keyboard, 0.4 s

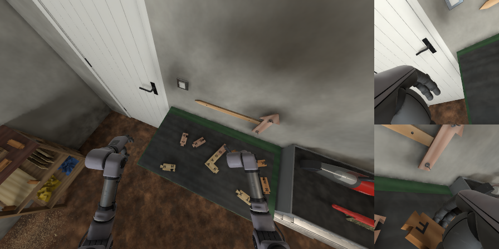R 328 827 178, 0 100 0, 93 0 36, 40, tips 16 19 124, 23 73 125, 5 73 125, -12 43 55, -28 41 51. L -331 695 205, 0 100 0, 0 0 -100, 66, tips 15 -6 124, 24 -87 125, 5 -87 125, -11 -40 66, -27 -38 59. Base. Head 0 63. Camera 1846, 0 89 45, 100 0 0

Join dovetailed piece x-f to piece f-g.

R> x15 B -44 -99 10.6
